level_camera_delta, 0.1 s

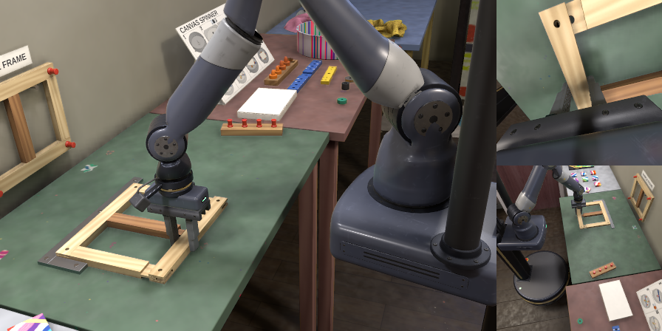R -157 600 823, 2 100 -1, -93 2 37, 31. Base. Camera 615, -3 47 88, 100 5 0

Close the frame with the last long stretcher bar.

R490500502500497500469 B500500500
